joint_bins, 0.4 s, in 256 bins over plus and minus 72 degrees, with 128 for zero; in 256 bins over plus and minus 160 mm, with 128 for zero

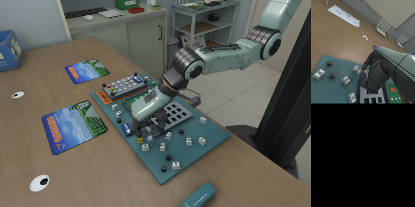R joints -28 19 81 -13 -65 22, 651 276 52, 0 0 -100, 99 13 0, 0, tips 22 41 129, 25 69 131, 8 53 78, -13 50 69. Torso joints 668. Base. Camera 656 705 522, -6 -78 -62, -100 9 -2

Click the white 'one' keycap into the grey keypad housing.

155 120 139 158 128 78 0 128 128 128 128 128 128 128 129 127 127 129 128 128 128 128 128
